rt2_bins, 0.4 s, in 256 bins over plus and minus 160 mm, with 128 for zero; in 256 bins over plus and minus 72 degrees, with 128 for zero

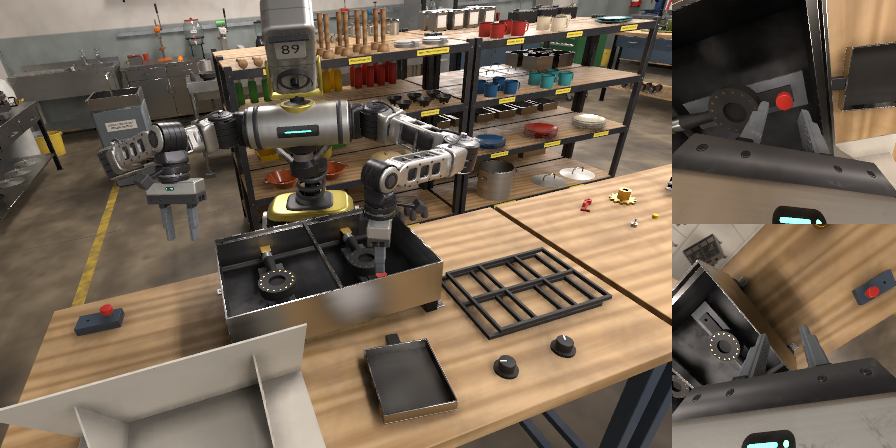R 468 -241 246, 23 -3 -97, -12 -99 0, 43. L 473 191 148, 0 0 -100, 98 -18 0, 42. Base. Camera 1240 114 689, -87 -2 -50, 1 100 -6

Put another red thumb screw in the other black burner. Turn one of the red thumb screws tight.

0 126 50 91 129 138 105 155 128 128 128 128 128 128 157 128 128 128
